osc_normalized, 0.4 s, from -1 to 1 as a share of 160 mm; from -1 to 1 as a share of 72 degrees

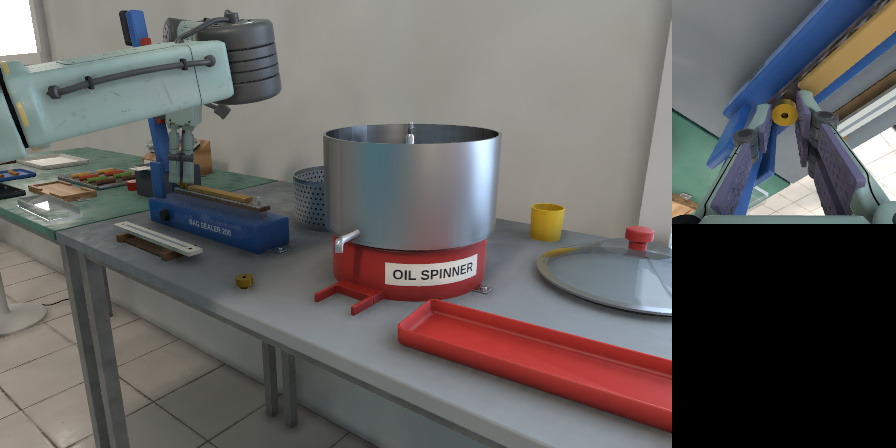R 700 268 864, -8 8 -99, -70 -71 0, 22. Base. Camera 146 -601 1048, 73 63 -29, 65 -76 -2

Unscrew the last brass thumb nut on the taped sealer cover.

[-0.006, -0.007, 0.001, 0.000, 0.001, -0.674, 0.38, 0.000, 0.000, 0.000]
